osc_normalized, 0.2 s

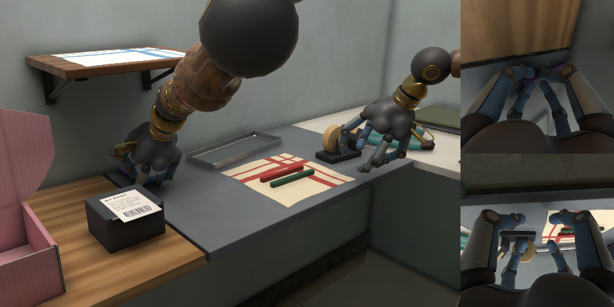R 361 -101 59, 50 4 -86, 61 69 38, 72, tips 0 -46 179, 46 0 179, 0 46 179, -46 0 179. L 671 381 27, 61 5 -79, 50 75 43, 23, tips 0 21 179, 21 0 179, -1 -22 179, -21 0 179. Base. Camera -232 771 432, 75 -56 -34, -60 -80 -1

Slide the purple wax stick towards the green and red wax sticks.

[0.000, 0.000, 0.000, 0.000, 0.000, 0.000, 0.26, 0.000, 0.000, 0.000, 0.000, 0.000, 0.000, 0.000, 0.000, 0.000, 0.000, 0.000, 0.000, 0.000, -0.006, -0.005, 0.000, 0.000, 0.000, 0.85, 0.000, -0.044, -0.012, -0.051, 0.000, -0.017, 0.000, 0.051, -0.018, 0.052, 0.000, -0.018, 0.000, 0.000, 0.000]
